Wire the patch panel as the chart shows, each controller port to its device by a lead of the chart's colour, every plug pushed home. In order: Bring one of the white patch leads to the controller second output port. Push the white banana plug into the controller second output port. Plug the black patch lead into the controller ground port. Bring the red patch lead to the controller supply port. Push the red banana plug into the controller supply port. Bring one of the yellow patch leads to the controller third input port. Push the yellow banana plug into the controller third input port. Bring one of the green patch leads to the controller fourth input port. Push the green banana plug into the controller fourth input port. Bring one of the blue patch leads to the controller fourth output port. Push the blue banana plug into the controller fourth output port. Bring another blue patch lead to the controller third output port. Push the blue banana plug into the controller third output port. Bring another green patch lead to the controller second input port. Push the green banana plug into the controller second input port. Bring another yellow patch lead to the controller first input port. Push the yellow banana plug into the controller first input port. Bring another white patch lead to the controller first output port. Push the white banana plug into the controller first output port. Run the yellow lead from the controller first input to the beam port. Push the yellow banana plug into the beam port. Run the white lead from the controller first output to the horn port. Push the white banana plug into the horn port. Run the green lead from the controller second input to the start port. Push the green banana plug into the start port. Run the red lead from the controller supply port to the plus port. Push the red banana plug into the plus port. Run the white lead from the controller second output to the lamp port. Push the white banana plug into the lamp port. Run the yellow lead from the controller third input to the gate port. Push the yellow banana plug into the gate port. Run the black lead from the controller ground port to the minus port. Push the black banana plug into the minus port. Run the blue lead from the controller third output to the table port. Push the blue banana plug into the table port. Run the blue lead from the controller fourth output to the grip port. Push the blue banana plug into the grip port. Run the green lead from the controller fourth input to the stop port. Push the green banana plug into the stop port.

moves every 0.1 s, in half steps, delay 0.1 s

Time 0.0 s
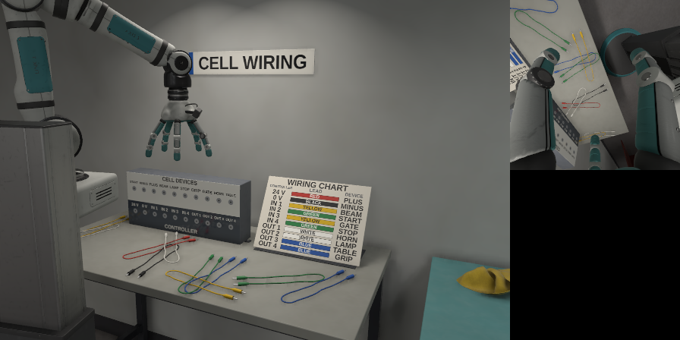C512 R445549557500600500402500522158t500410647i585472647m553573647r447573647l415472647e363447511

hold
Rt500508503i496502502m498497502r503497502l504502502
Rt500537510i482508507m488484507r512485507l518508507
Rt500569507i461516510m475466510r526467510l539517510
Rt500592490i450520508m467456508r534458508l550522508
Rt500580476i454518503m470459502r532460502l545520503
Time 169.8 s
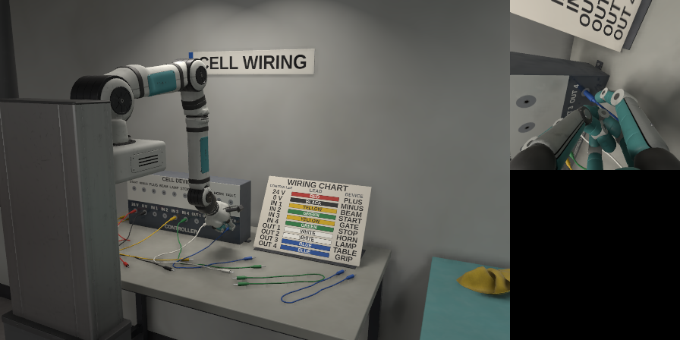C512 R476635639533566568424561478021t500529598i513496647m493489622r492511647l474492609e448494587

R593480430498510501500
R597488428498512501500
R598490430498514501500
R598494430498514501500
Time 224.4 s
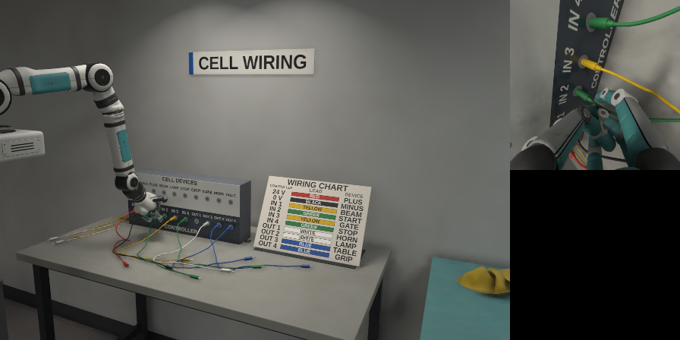C512 R397642680532576556418552475021t500528599i513496646m493489622r492511647l474492609e360495625

R454454472
R424460471502500499500
R402470480503500497500
R392480495
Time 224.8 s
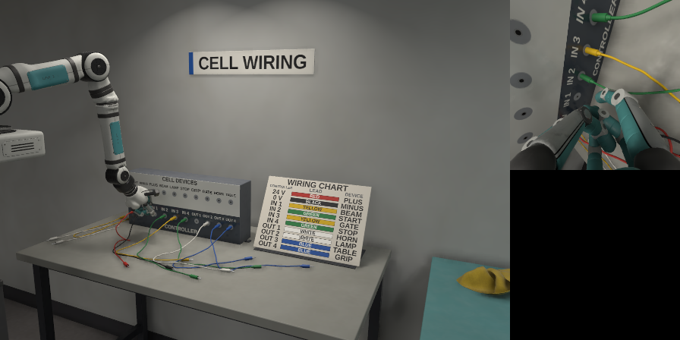C512 R387633675532576556419553476021t500529598i514496646m493489622r492511647l474492609e356485626

R389488521504500499500
R394494543504500499500
R401498558504498499500
R408502568504498499500
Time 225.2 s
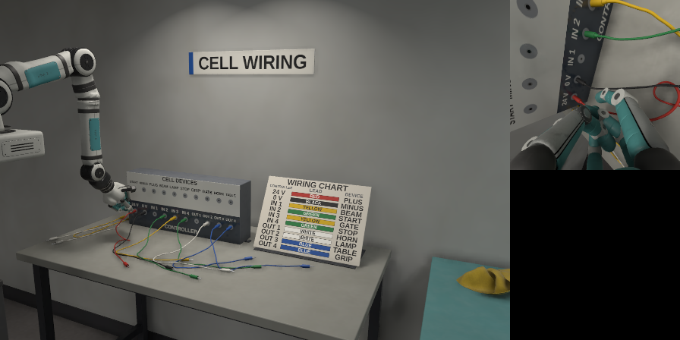C512 R364630680534574558419554477021t500528598i514496646m493489622r492511647l474492609e339482635

R420508579504500499500
R432514586504500499500
R450522595504500499500
R463532597504500499500
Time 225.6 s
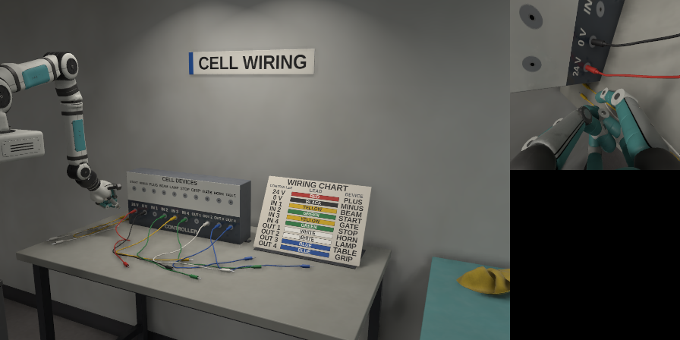C512 R346632697534572560420556478021t500529598i514496646m493489622r492511647l474492609e321487642

R474542587
R481550568502498499500
R491548538
R497542511
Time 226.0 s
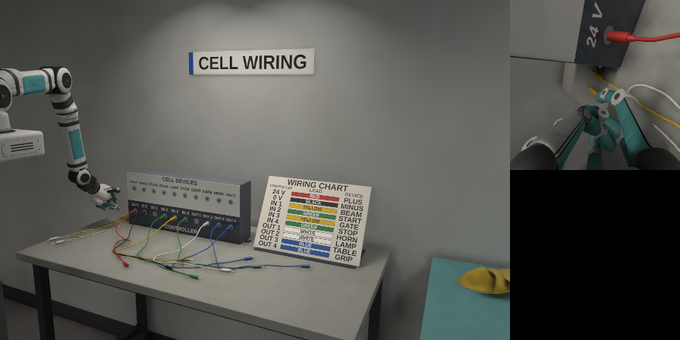C512 R340642716535571561421557479021t500528598i514496646m493489622r492511647l474492609e314500646

R502524499
hold
R501496498
hold
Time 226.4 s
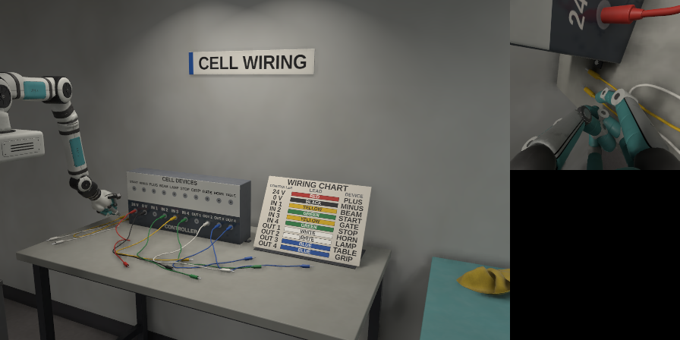C512 R339648718535571562421557479021t500528598i514496646m493489622r492511647l474492609e314507647

hold
hold
R501498498
hold
R503498497
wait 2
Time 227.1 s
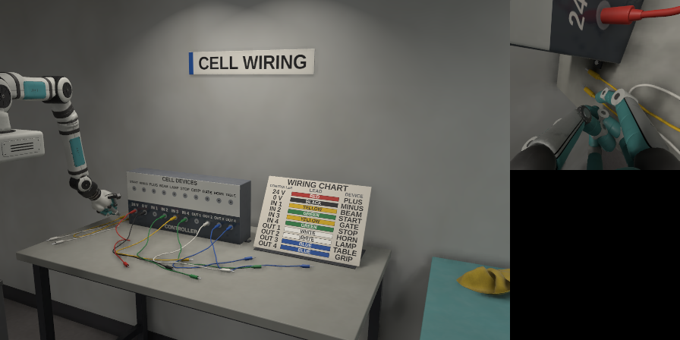C512 R339648718535571562421557479021t500528599i514496646m493489621r492511647l474492609e314507647

hold
R509504501500508500500
R518510503500516500500
R525518505500522500500
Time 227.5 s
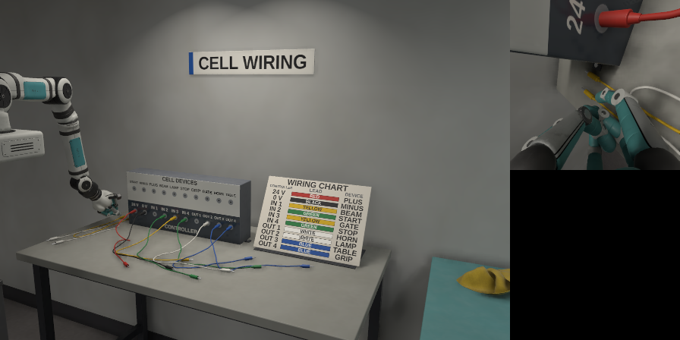C512 R341649719537571560420557482021t500529598i514496646m493489622r492511647l474492609e314508647

R528522508500524500500
R528530508500524500500
R523532508500520500500
R516524504500512500500
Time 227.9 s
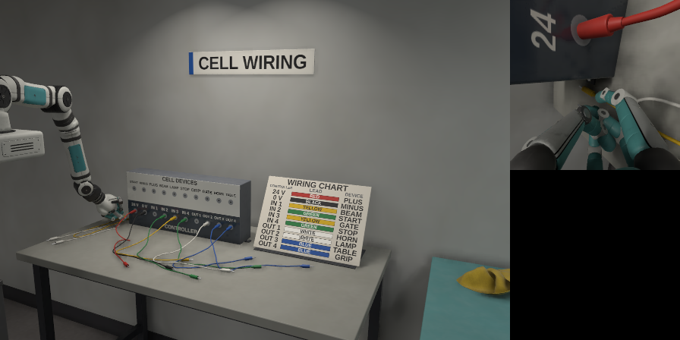C512 R347655721547571553418557496021t500528598i514496646m493489622r492511647l474492609e313515647

R507512502
Rr501502501
Ri505502503r502506502
Ri507503504r502509503
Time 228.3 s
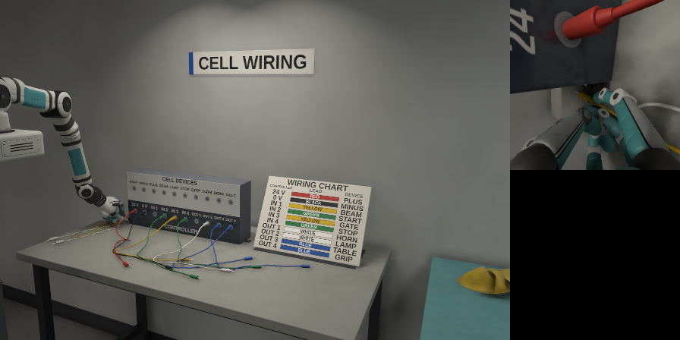C512 R348657721549571551418557499019t500529598i511494645m493489622r491508646l474492609e313520646

Ri508505504r503512503
Ri511505504r502514504
Ri513506504r502516504
hold
hold
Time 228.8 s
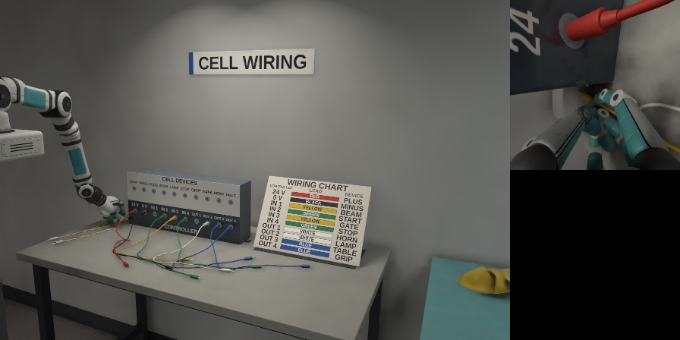C512 R348656722549570552418558499020t500528598i512497646m493489622r493511646l474492609e313520646

R500510492i491502497r504493498
Ri487503492r506488492
hold
Ri494502496r505495495
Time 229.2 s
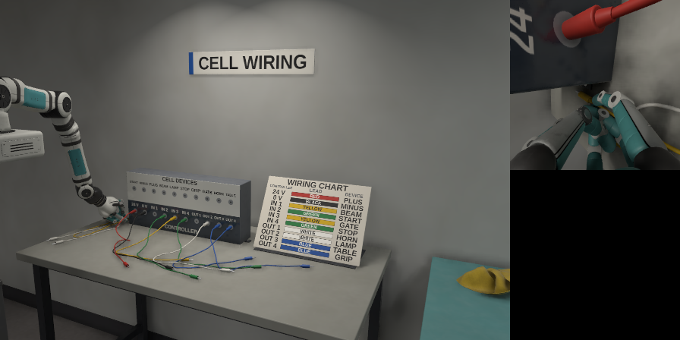C512 R348657721549571551418557499016t500529598i506496644m493489622r494505644l474492609e313520646

Ri492504494r506494494
Ri491504494
Ri490503493
Rr506494495
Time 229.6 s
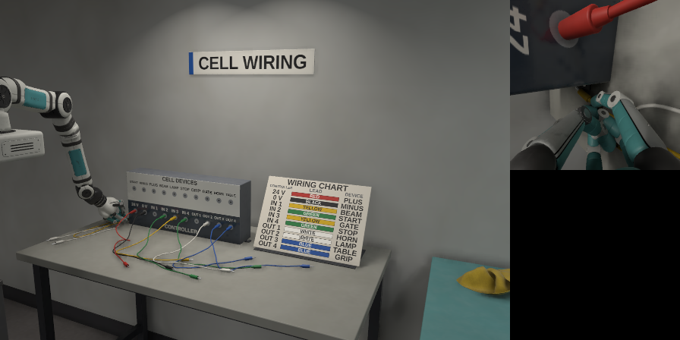C512 R348658721548571551418557499016t500528598i505496643m493489622r494504642l474492609e313521646

hold
hold
R493488483
R484474467
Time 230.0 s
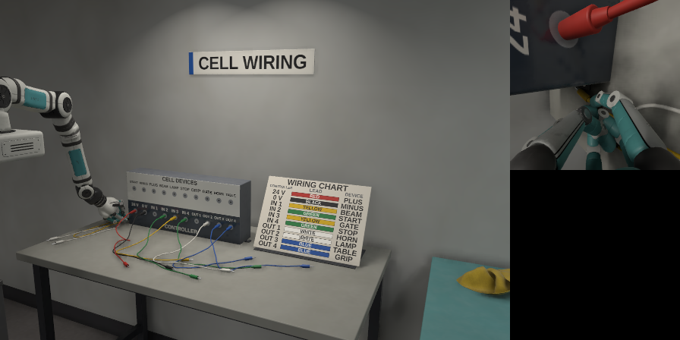C512 R347657720548571551418557499016t500529598i504495642m493489622r493503642l474492609e313519647

R474458449500498500500
R464448431500494500500
R462438416500490500500
R467430406500488500500
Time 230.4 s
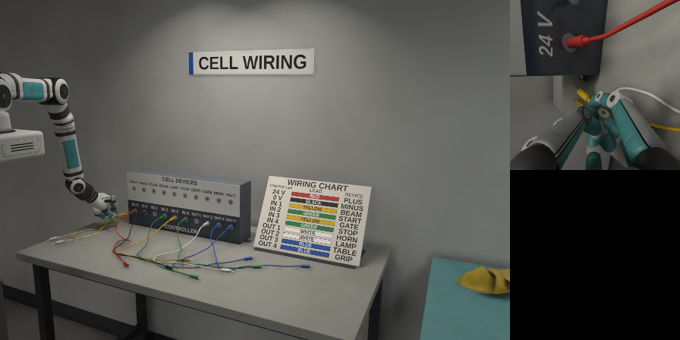C512 R341648709547571553418557496016t500529598i504495642m493489622r493503642l474492609e310508647

R487422402500488500500
R512422402500486500500
R550436410500486500500
R582456419500486500500
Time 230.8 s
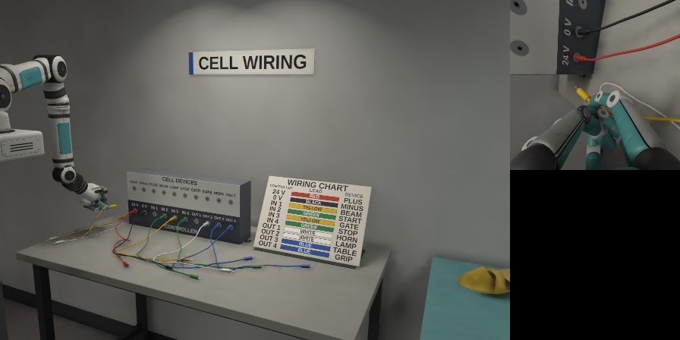C512 R340632688541571557419557487017t500528598i504495642m493489622r493503642l474492609e312488644

R604478429500484500500
R612496436502484499500t500499502
R614516450502486499500
R612534468500488500500
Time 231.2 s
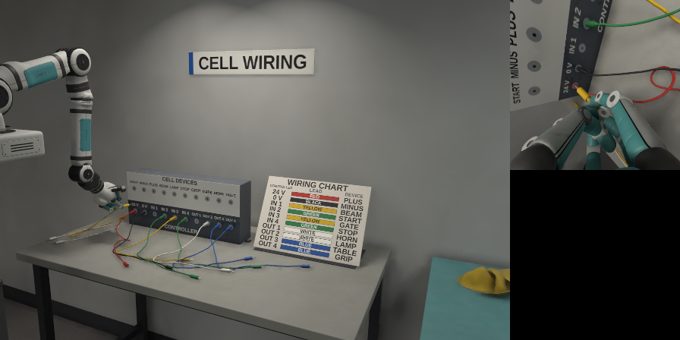C512 R365630673534571562421557478016t500528598i504495642m493489622r493503642l474492609e344484633

R594548500500490500500
R573552528500492500500t500500502
R546544540t500500502
R526528536
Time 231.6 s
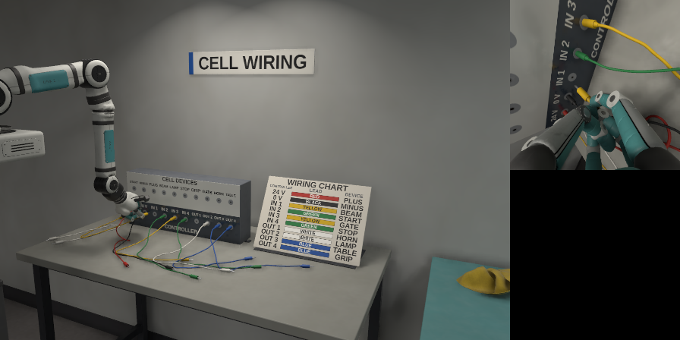C512 R381640676530571564422557473017t500528598i504495642m493489621r493503642l474492609e355492628

R510512520
R502502506
R499498498
Rt500499502
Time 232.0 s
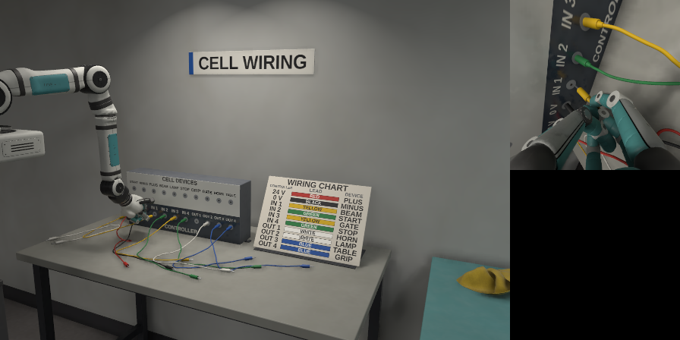C512 R383642680530571564422557473016t500529598i504495642m493489622r493503642l474492609e356497629

hold
hold
R497496505
R497496511
R499496509502500499500
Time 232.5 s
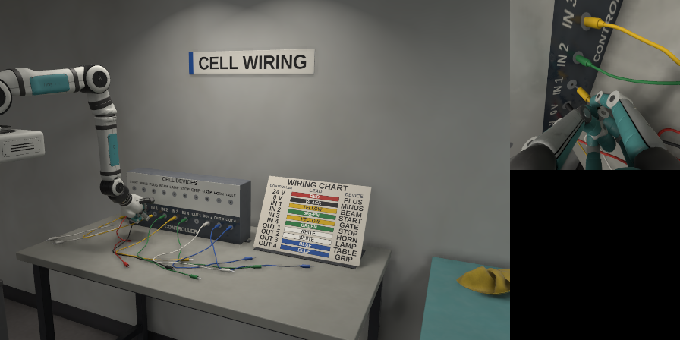C512 R383642681530571564422557473016t500528598i504495642m493489622r493503642l474492609e356497629

Rt500500502
hold
hold
Rt500499502
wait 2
R501498502
R504498505
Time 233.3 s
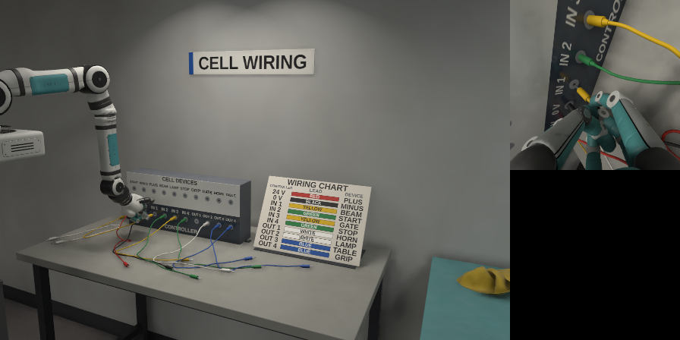C512 R383642682530570564423557473016t500528598i504495642m493489622r493503642l474492609e355497629

R504500507
R504500505
R503500503
R506498505
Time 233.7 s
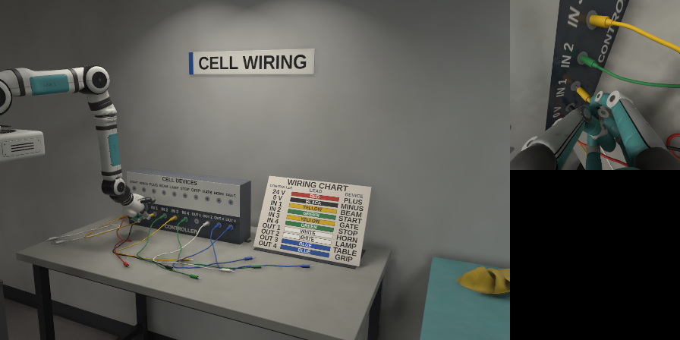C512 R383642684530570564423557473016t500528598i504495642m493489622r493503642l474492609e355498630

R507496508
R508494512
R509492516
R507492517i491503493r506493494
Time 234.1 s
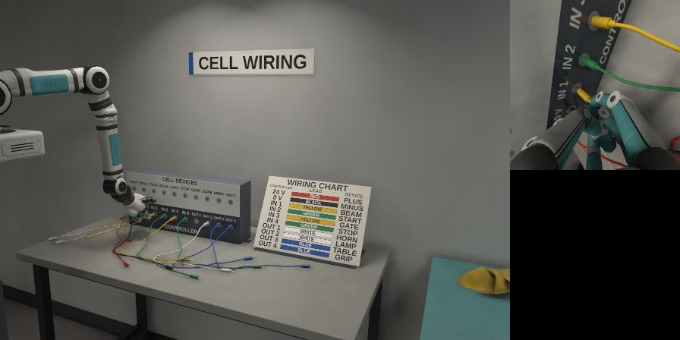C512 R384642685530571564422557473016t500528598i504496642m493489622r494503642l474492609e355498630

R509492514i490503493r506492493
R509492516i489502492r505491493
R510494518r505490493
R508496519
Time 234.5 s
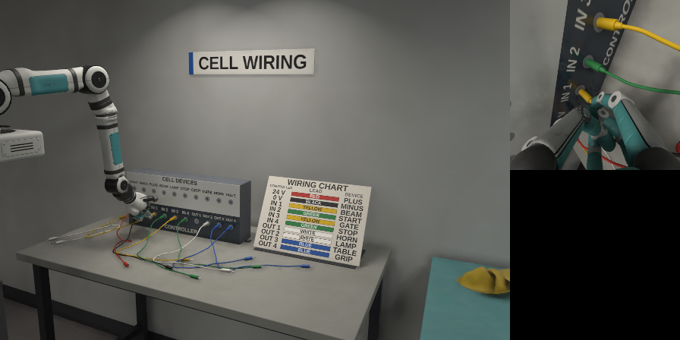C512 R385642687530571564422557473016t500528598i505498642m493489621r495505642l474492609e354497630

R509496514
hold
R507496510
R504496507
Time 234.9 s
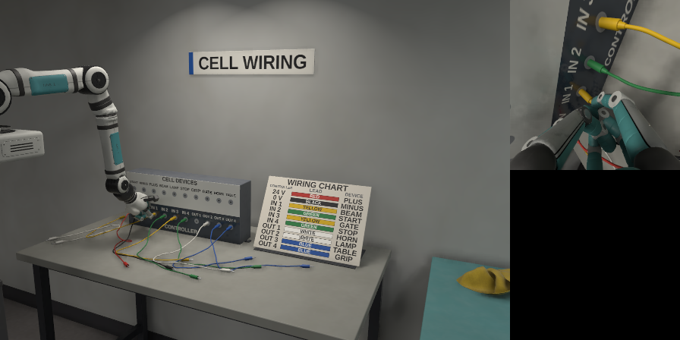C512 R385642688530571564422557473016t500529598i505498642m493489622r495505642l474492609e354498630

R502498499
R498500492
R498500492i489503492
R498498494r506491493
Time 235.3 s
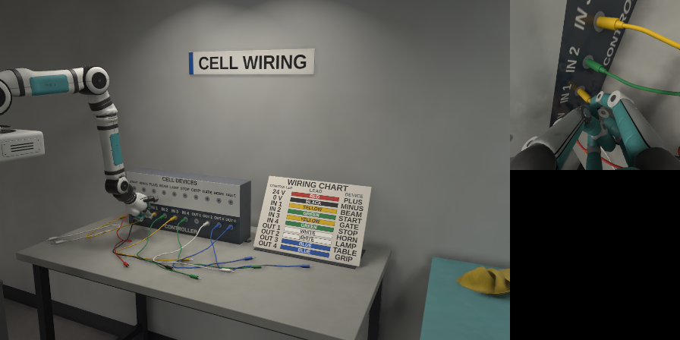C512 R385642687530571564422557473016t500528598i504495641m493489622r494502641l474492609e355498630

R499496496
hold
hold
Ri510501505r498510505
hold
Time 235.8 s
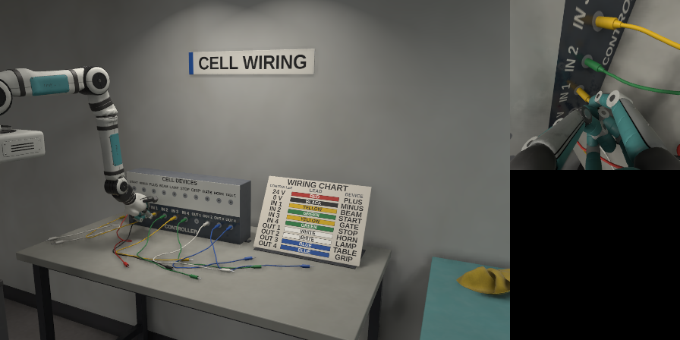C512 R385642687530570564423557473016t500529598i503494641m493489622r494501641l474492609e355498630

hold
hold
Ri502500501
Rr500501501
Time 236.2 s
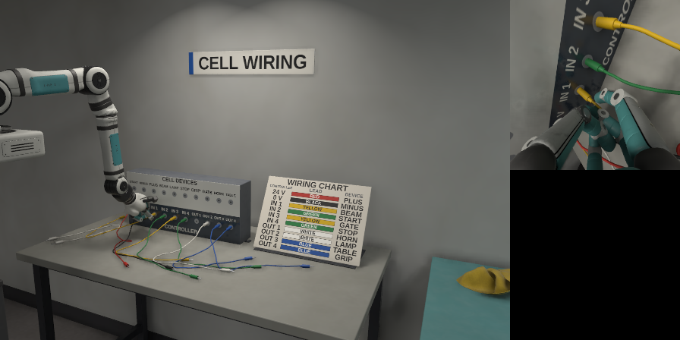C512 R385642686530570564423557473021t500528598i513496646m493489622r492511646l474492609e355498630

hold
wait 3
R492478488
R483458478500496500500
R468454470500476500500
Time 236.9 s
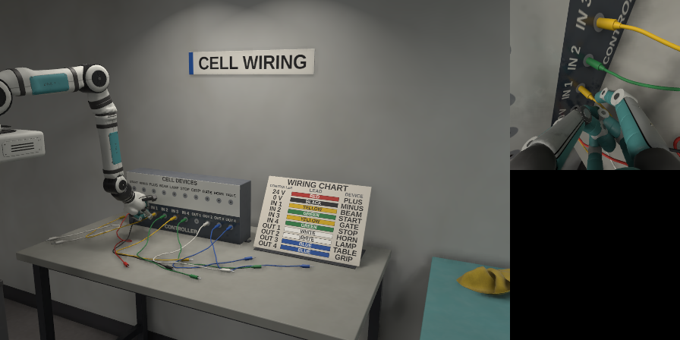C512 R384639685530570564423557473021t500528598i513496646m493489622r492512647l474492609e354496630

R453460468500456500500
R446470468500442500500
R444480469500436500500
R445490471501434502500
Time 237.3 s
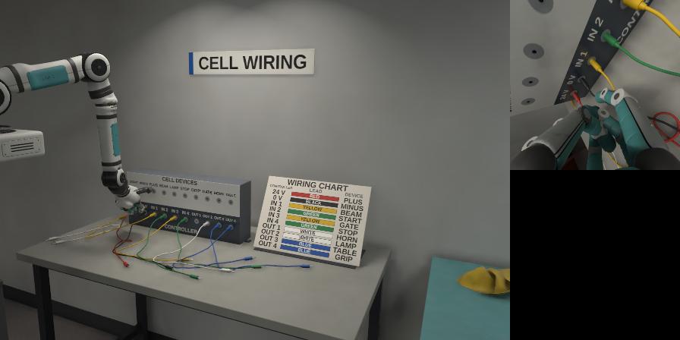C512 R371631678503571571440558445021t500528597i513496646m493489622r492512647l474492609e360486623

R449492476501434502500
R451494477501432502500
R451496477501432502500
R453498477498434501500
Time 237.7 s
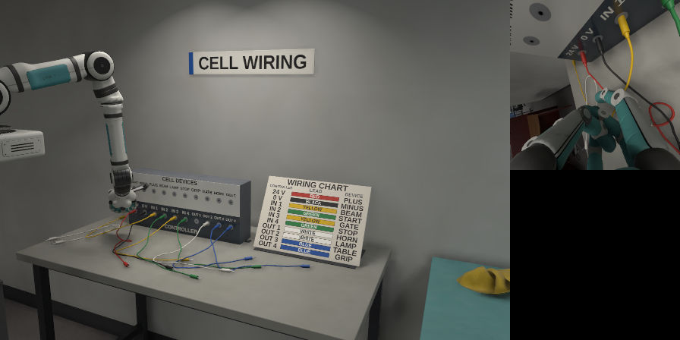C512 R361630674473570566468558425021t500528598i513496646m493489622r492512647l474492609e363486619

R454498479498434501500
R454500481500432500500
R454500481500432500500
R452500481498434501500
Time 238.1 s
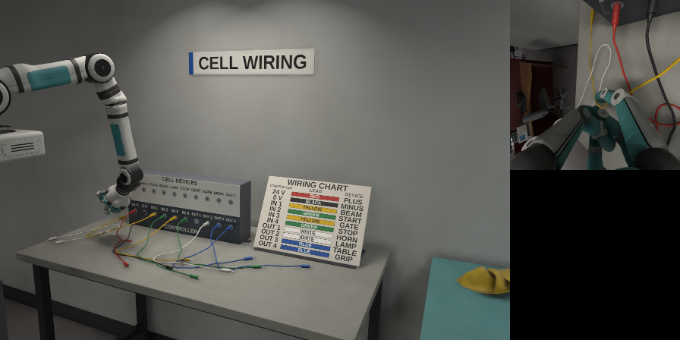C512 R350630669446571545508558419021t500528598i513496646m493489622r492512647l474492609e364488619

R450502482498434501500
R450504482500434500500
R450506482500434500500
R446510481498434501500
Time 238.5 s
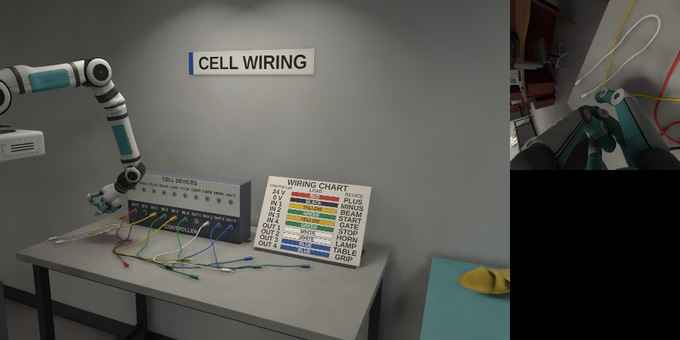C512 R339631665431571514545557432021t500528598i513496646m493489622r492512647l474492609e359491625

R444512482498436501500
R441518478500436500500
R439526479500436500500
R442540480500444500500
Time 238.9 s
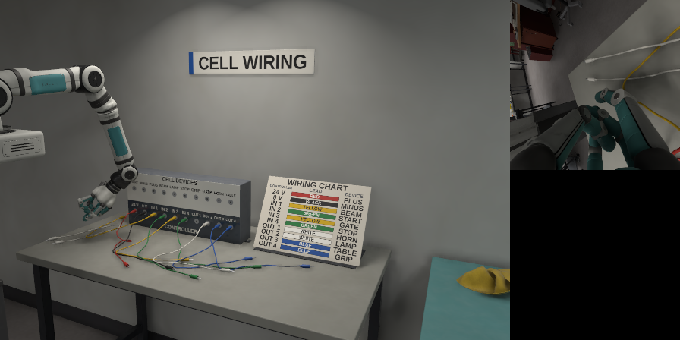C512 R326635659433571479572557461021t500528598i513496646m493489621r492512647l474492609e349497634

R450550482501456502500
R471552486500476500500
R489546493
R499526496
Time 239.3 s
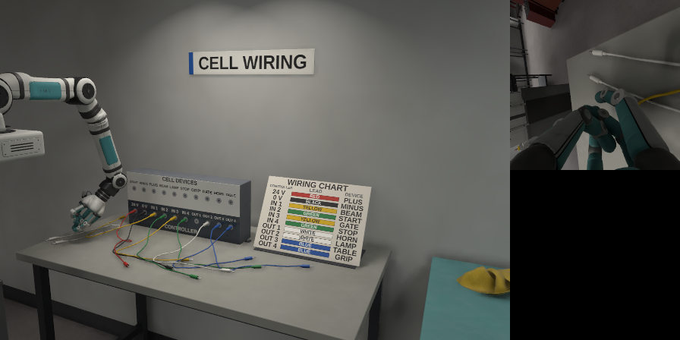C512 R318645656441571461580557481021t500529598i513496646m493489622r492512647l474492609e338507640

R501508498
hold
hold
hold
R487508500501494502500
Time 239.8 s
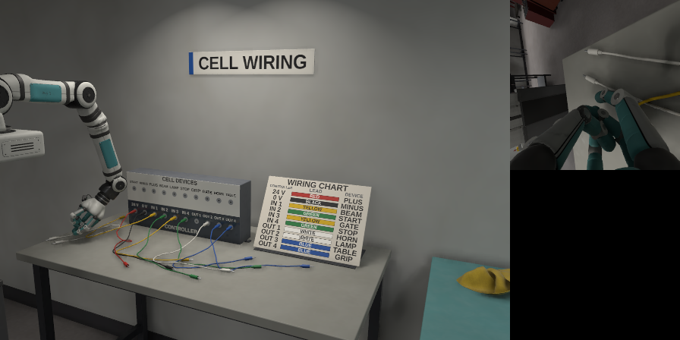C512 R318648656441571462580557481021t500528599i513496646m493489621r492512647l474492609e338511640

R475520499501488502500
R466534498500486500500
R464542498500486500500
R476534497
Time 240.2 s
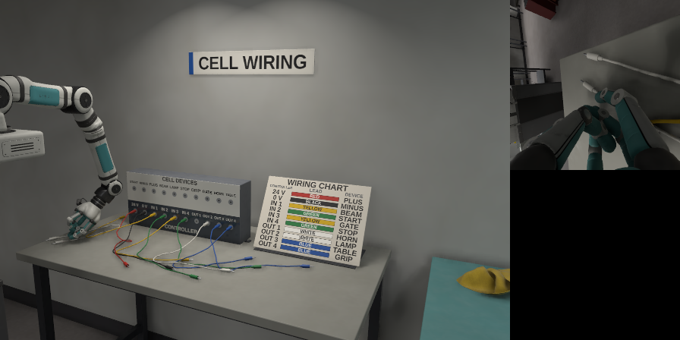C512 R312654656444571457581557488021t500529598i513496646m493489622r492512647l474492609e334516642

R491518497
R499506496502500499500
Ri504502502r502505501
R499504496i506504503r503508502
